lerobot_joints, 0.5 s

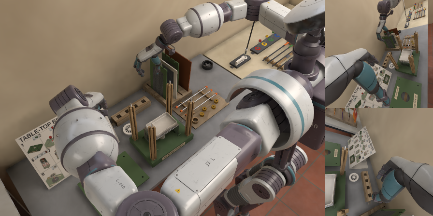R joints 91 26 -92 101 64 -55 31, 655 124 303, 0 -2 -100, 64 77 -2, 49, tips 21 19 154, 30 88 155, 6 88 155. L joints 56 105 -52 115 121 -53 -41, 458 519 427, 0 0 -100, -71 70 0, 119, tips 22 14 152, 30 -130 154, 6 -130 154. Torso joints 563. Base. Camera -192 769 1241, 50 -43 -75, -66 -75 0
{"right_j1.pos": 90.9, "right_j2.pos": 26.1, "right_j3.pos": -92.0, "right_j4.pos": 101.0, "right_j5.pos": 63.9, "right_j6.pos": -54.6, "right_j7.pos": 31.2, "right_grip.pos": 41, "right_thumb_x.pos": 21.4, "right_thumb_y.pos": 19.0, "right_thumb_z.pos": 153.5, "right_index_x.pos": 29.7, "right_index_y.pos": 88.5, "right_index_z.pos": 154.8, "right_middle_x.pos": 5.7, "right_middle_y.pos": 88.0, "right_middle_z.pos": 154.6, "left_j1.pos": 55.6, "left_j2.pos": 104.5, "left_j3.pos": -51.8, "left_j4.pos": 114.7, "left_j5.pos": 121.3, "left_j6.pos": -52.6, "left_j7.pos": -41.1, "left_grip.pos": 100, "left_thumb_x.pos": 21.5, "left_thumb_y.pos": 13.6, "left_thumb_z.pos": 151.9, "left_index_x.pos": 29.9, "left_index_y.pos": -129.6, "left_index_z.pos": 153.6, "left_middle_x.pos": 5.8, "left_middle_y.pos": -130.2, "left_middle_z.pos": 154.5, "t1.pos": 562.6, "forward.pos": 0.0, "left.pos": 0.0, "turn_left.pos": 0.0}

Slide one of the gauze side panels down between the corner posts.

{"right_j1.pos": 88.3, "right_j2.pos": 31.5, "right_j3.pos": -87.8, "right_j4.pos": 86.8, "right_j5.pos": 99.2, "right_j6.pos": -53.7, "right_j7.pos": -30.3, "right_grip.pos": 22, "right_thumb_x.pos": 21.4, "right_thumb_y.pos": 30.3, "right_thumb_z.pos": 152.6, "right_index_x.pos": 29.7, "right_index_y.pos": 77.8, "right_index_z.pos": 153.9, "right_middle_x.pos": 5.7, "right_middle_y.pos": 79.5, "right_middle_z.pos": 154.7, "left_j1.pos": 55.7, "left_j2.pos": 104.6, "left_j3.pos": -51.6, "left_j4.pos": 114.7, "left_j5.pos": 121.3, "left_j6.pos": -52.7, "left_j7.pos": -41.0, "left_grip.pos": 100, "left_thumb_x.pos": 21.5, "left_thumb_y.pos": 13.6, "left_thumb_z.pos": 151.9, "left_index_x.pos": 29.9, "left_index_y.pos": -129.6, "left_index_z.pos": 153.6, "left_middle_x.pos": 5.8, "left_middle_y.pos": -130.1, "left_middle_z.pos": 154.5, "t1.pos": 561.9, "forward.pos": 0.0, "left.pos": 0.0, "turn_left.pos": 0.0}
